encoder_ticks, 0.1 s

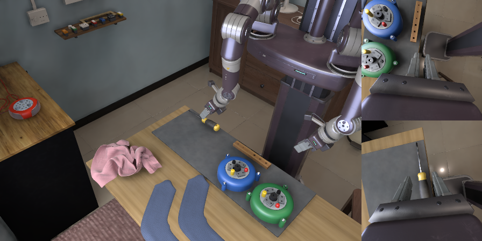R joints -16 59 38 95 -96 29 25, 319 -228 74, 0 -50 -87, -100 1 0, 54. L joints 31 9 85 76 48 35 13, 285 214 167, 1 -50 -87, -100 0 -1, 16. Torso joints 870. Base. Camera 1125 474 976, -50 -55 -67, -74 67 0
1869,2723,2479,3126,960,2378,2331,54,2405,2152,3021,2912,2592,2452,2197,16,870,0,0,2048

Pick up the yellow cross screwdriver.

1870,2726,2479,3123,959,2378,2331,54,2404,2153,3019,2912,2591,2451,2199,16,870,0,0,2048
